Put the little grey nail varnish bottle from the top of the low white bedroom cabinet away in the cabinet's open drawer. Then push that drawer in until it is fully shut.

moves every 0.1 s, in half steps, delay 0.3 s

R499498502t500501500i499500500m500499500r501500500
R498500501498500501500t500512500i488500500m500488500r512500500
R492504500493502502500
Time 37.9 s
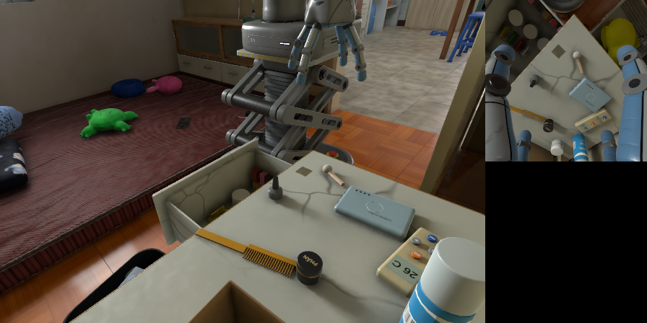C533 R540534387500600500571500430126t500427623i572500623m500572623r428500623e535432438

R485514496486504505500t500511499i490500499m500490499r510500499
R475526493479504509500t500507499i490500499m500490499r510500499
R465538491473506507500t500506500i489500500m500489500r511500500
R458546489468510502500t500505500i488500500m500488500r512500500
R453554489466512495500t500505500i488500500m500488500r512500500
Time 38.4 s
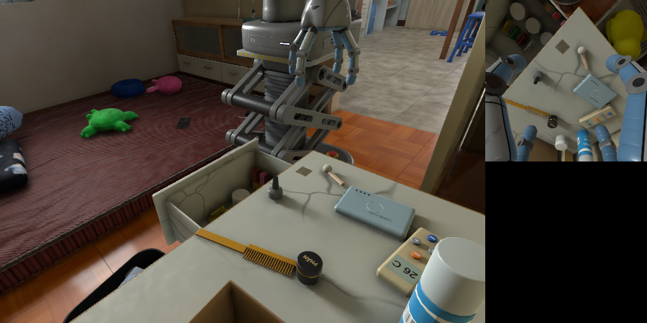C533 R536538386496599491570496429104t500441623i558500623m500558623r442500623e534432438

R453556489468514489500t500506500i488500500m500488500r512500500
R455554490471516484500t500508500i488500500m500488500r512500500
R459552491475516479500t500509500i488500500m500488500r512500500
R461550492478516475500t500509500i488500500m500488500r512500500
R465548493480516474500t500510500i495500500m500495500r505500500
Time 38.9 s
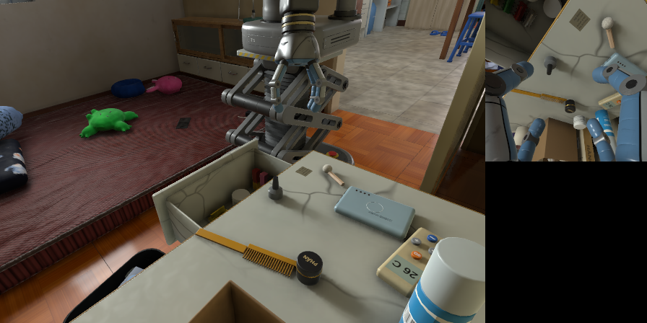C533 R524553382499593464560471425077t500450623i541500623m500541623r459500623e527438432

R469546494480516474500t500512500i495500500m500495500r505500500
R471542494480516474500t500512500i497500500m500497500r503500500
R474538495482516474500t500504499i491500498m500491498r509500498
R478534496483514477500t500514495i475500490m500475490r525500490
R484526500488510482500t500506499i492500498m500492498r508500498
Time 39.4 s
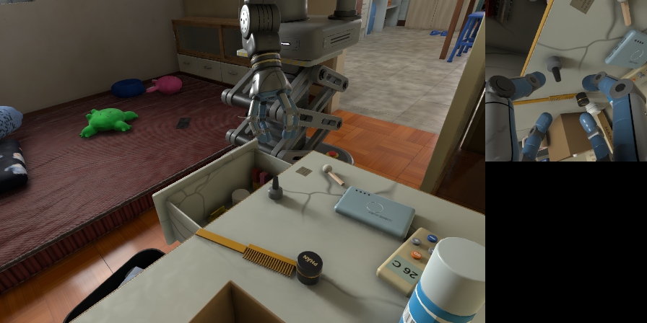C533 R515566379513583446538445426050t500467623i531500623m500531623r469500623e512453425

R487516501491506487500t500515495i485500493m500485493r515500493
R494508500t500496503i514500505m500514505r486500505
R498502501499502498500
hold
Rt500496501
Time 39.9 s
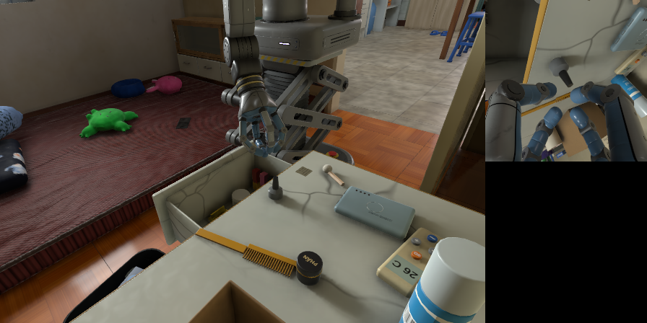C533 R511573378520574436523433429021t500480620i514500618m500514618r486500618e503463424

hold
Ri501500500m500501500r499500500
R499496502
R499494502
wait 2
R500498500
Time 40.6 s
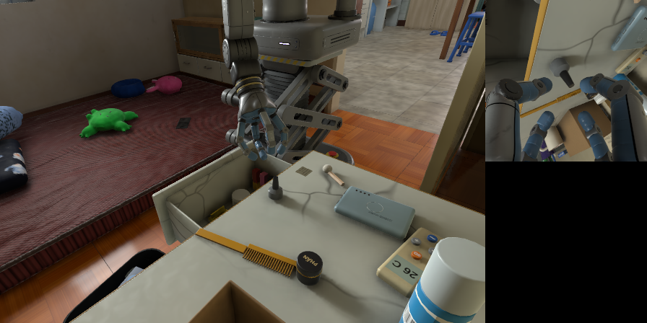C533 R511573378520574436522433429044t500471623i529500623m500529623r471500623e503463424

R504504493
R507512483
R510522470
R510530461
R511532466
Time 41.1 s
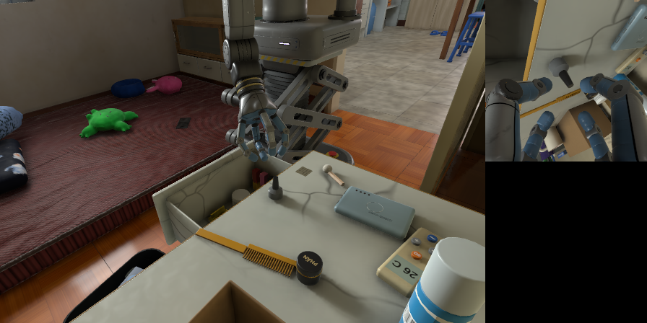C533 R512574375520574436523433429044t500471623i529500623m500529623r471500623e504464423

R508528477
R504522485
R503518490
R501510496
hold
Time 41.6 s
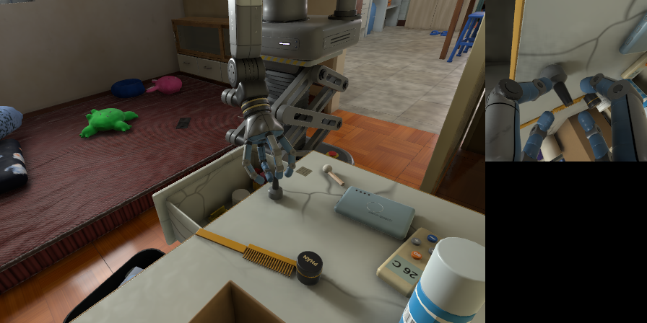C533 R514583367520574436522433429044t500471623i529500623m500529623r471500623e508474419

hold
Rt500505500i495500500m500495500r505500500
hold
Rt500505500i495500500m500495500r505500500
Rt500505500i495500500m500495500r505500500
Rt500505500i495500500m500495500r505500500
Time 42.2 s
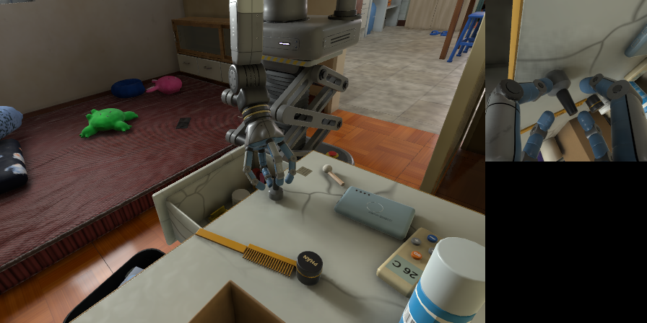C533 R514584367520574436522433429038t500474623i526500623m500526623r474500623e508475419

Rt500505500i495500500m500495500r505500500
Rt500505500i495500500m500495500r505500500
Rt500505500i495500500m500495500r505500500
Rt500500499i495500500m500499500r505500500
Rt500498500i495500500m500501500r505500500
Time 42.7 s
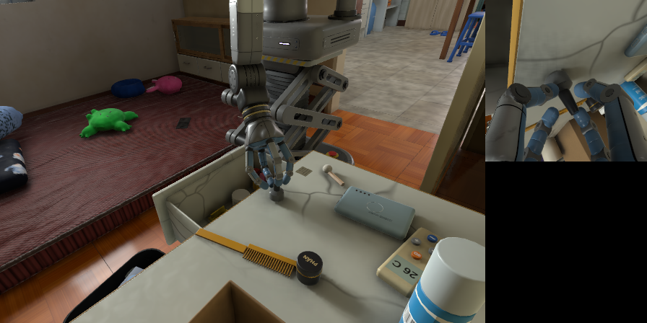C533 R514584367520574436522433429025t500481623i519500623m500520623r481500623e508475419

Ri495500500r505500500
Ri495500500r505500500
Ri494500500r506500500
Ri494500500r506500500
Rt500501499i498500499m500498499r503500499
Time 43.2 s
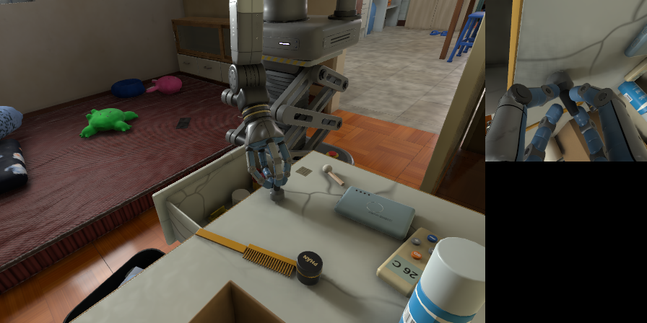C533 R514584367520574436522433429025t500481623i513500624m500520624r487500623e508475419

Rt500505498i492500496m500491497r507500496
Rt500510496i486500491m500485493r513500491
Rt500511495i482500489m500482491r517500489
hold
hold
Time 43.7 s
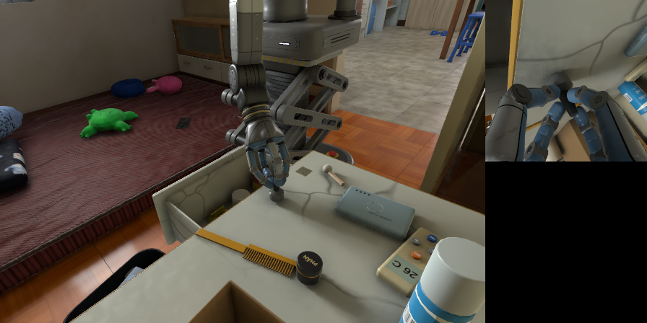C533 R514584367520574436522433429019t500485622i510500624m500518623r490500623e508475419

Rt500501500
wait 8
Ri484500490
hold
hold
R500484500498498499500t500501499
R499468502
R496450507m500486493
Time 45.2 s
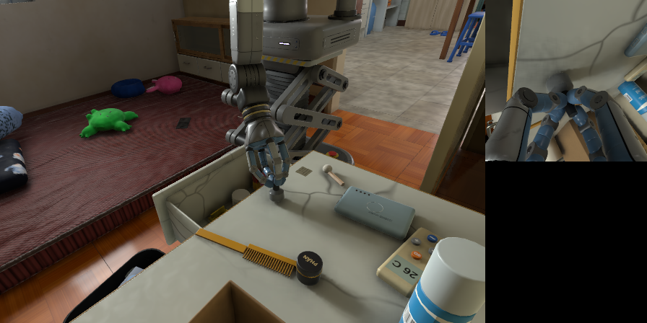C533 R514584367520574436522433429010t500492619i510500623m500516622r490500623e508475419

R492440514
R490448516
R490464514
R495482509
hold
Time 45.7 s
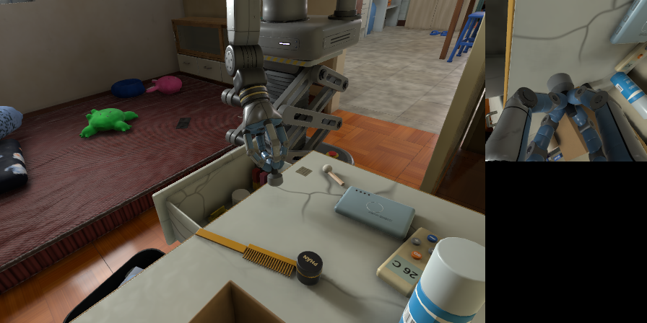C533 R513572369521574436523433430010t500493618i510500623m500516622r490500623e507464422

R499496502
hold
R497498503
R491498510502502501500
R482498522506504502500
R467498539512506501500
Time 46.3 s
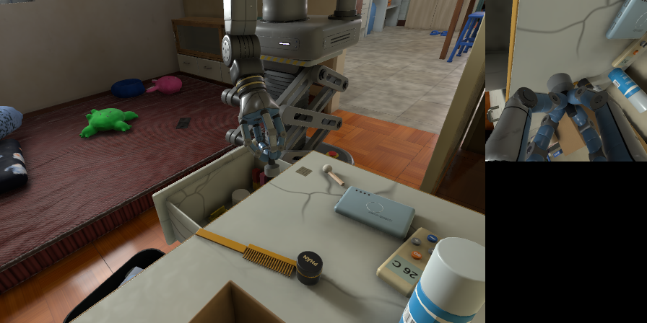C533 R512570370521574436523433430010t500493618i510500623m500516622r490500623e506462423

R451500551516510500500
R440502562518514501500
R436510570520514501500
R439530564520514501500
R451556551518514501500
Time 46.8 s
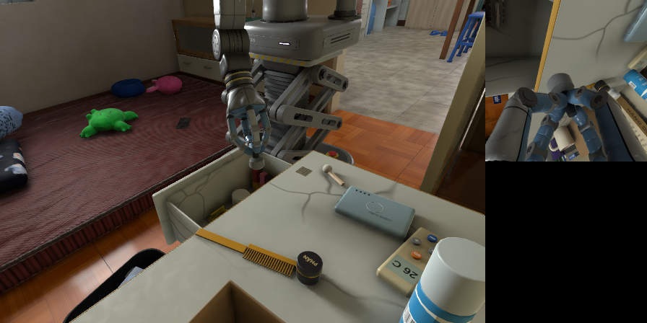C533 R501571381516581444517442421010t500493618i510500623m500516622r490500623e500458428

R479578523512510501500
R507590498508504502500
R522592481m500487494
R528588474
R531580471
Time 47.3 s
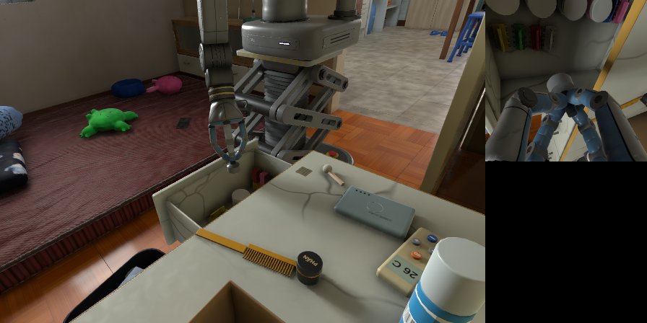C533 R492589391510588454510454412009t500493618i510500623m500516622r490500623e493471427

R533570470
R534564468
R531556469
R525542478
R516526486
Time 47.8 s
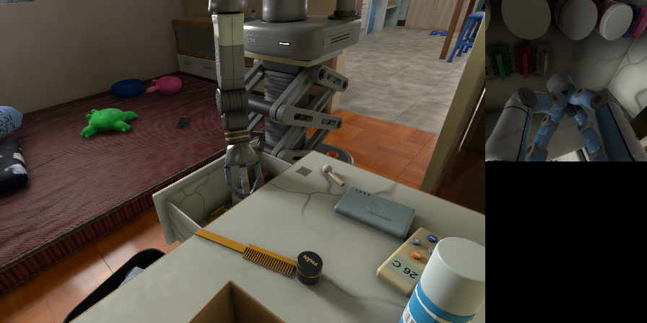C533 R501610383510589455510454412009t500493618i510500623m500516622r490500623e501493422

R508510494
hold
hold
hold
R499508496498502499500
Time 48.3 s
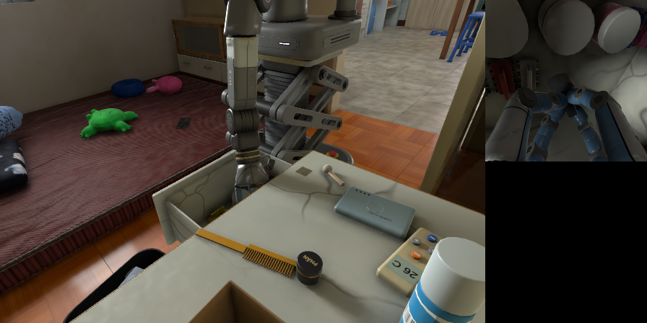C533 R505617379510589455510454412009t500493618i510500623m500516622r490500623e505501421

R498518491496504499500
R500524492
R500526492498504501500
R499526496
R500522500
R499520502
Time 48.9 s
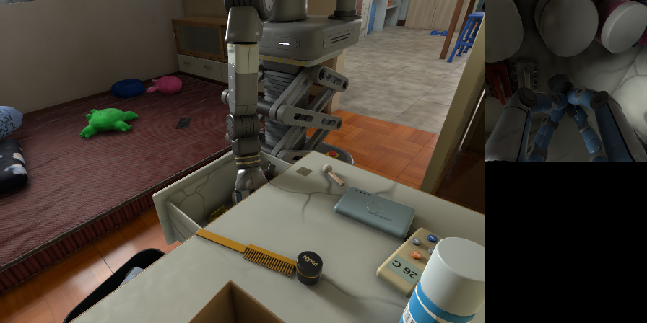C533 R504622377509588453508452412009t500493618i510500623m500516622r490500623e507508423

R499516502
R500508500
hold
hold
hold
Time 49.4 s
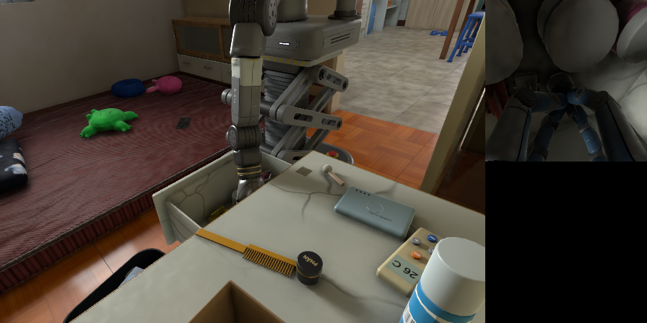C533 R504628377508588453507452413009t500493618i510500623m500516622r490500623e508514425

R500498500i492500496m500493497r509500496
R499498498i499500500m500499500r501500500
Rt500498500i502500500m500502500r498500500
Rt500496501i504500500m500504500r496500500
Ri503500499
Rt500499500
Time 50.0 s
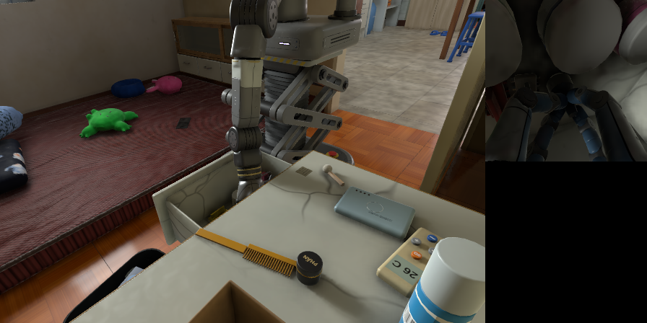C533 R504628376508588453508452413011t500493618i511500624m500517623r490500623e508514426

R499494502t500498501i506500500m500499500r494500500
R499484502t500495503
R499470502t500493504m500499501
R494454509t500494503
R483438518501498498500t500496502m500501501r498500500
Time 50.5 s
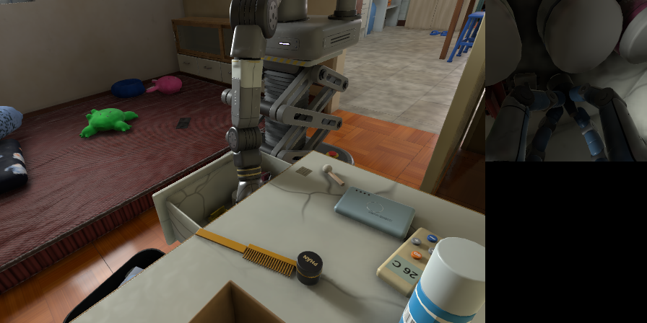C533 R504628376508588453507452413017t500489619i516500623m500520622r485500623e508513425

R474424528t500497501
R465416536
R462414542
R458414547498500499500
R454422554495500497500
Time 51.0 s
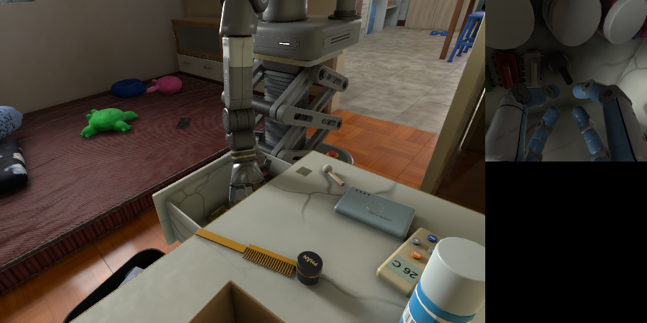C533 R500613381509588453508452413025t500481623i519500623m500519623r481500623e500494422

R448434561493498494500
R442450569489498489500
R436466576486496484500
R435486580484494481500
R435502580483494479500
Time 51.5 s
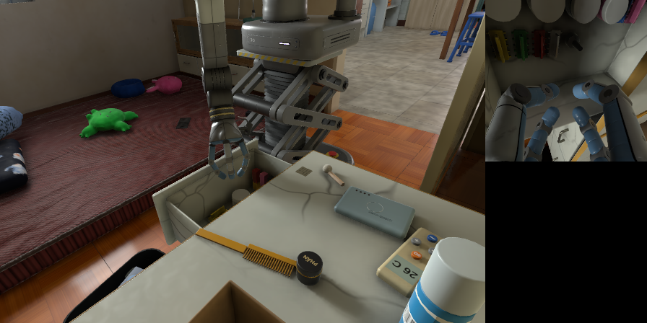C533 R487592395512585449507448415026t500481623i519500623m500520623r480500623e484476434

R442528576485494479500
R454552564488494482500
R475568539493496488500
R493572517498498493500
R501556502
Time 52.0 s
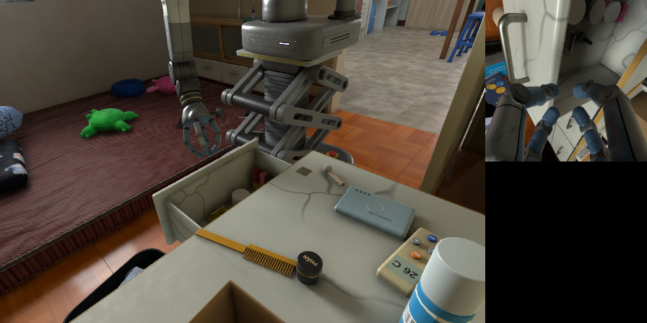C533 R470594415529573438500436423026t500480623i519500623m500520623r480500623e467488458

R502536499
R502516499
hold
hold
R508498492
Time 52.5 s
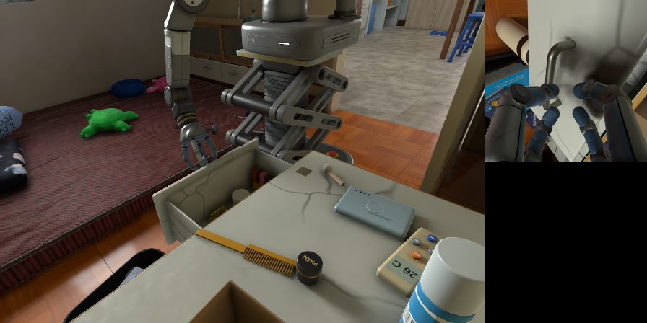C533 R469609418533571437498434425026t500480623i519500623m500520623r480500623e469503461

R517498484
R525496476498500501500
R531496471
R542498460m500501500
R553498448i502500500m500502500
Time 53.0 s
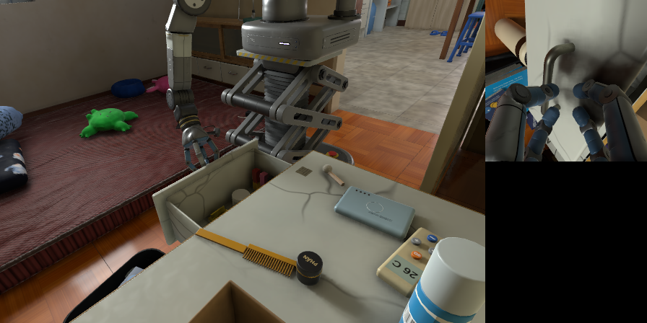C533 R471609416533571437498434425025t500480623i519500623m500519623r480500623e470502458

R561498442i503500501
R564498439
R565496437i504500501m500503501
R565496437
R562498438500500500500
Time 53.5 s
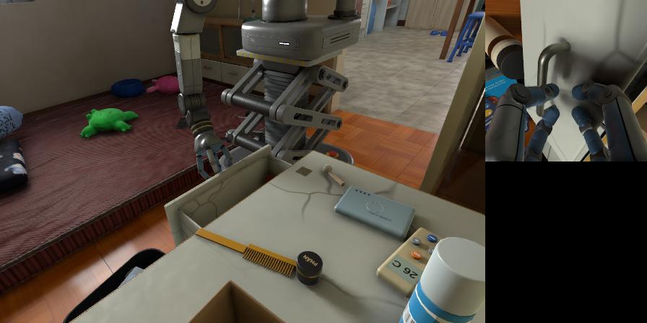C533 R484609403532570437498434425024t500480623i518500622m500518622r480500623e477501445

R559498441i504500502m500503501
R551498450i504500502
R539498463i504500502
R528498474m500502501
R519498482m500501501
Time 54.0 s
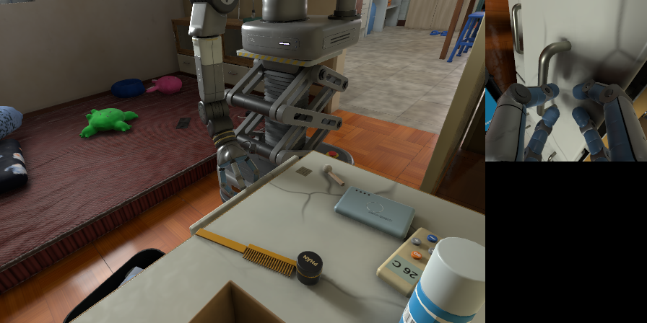C533 R501609386532571437498434425026t500480623i519500623m500520623r480500623e490501430

R514496487
R513496489
R511498490i504500502
R506498491i506500502
Ri508500503m500505502
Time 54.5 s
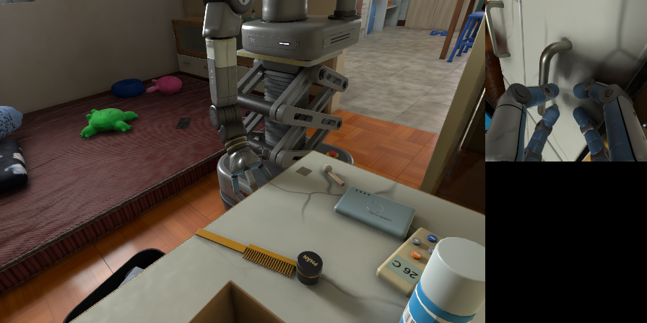C533 R506608380532571437498434425025t500480623i518500623m500519623r480500623e495501427

R504498493499500502500i509500503m500506502
Ri510500504
R506498493i511500504m500507503
Rm500508503
R503498495i512500504m500509503
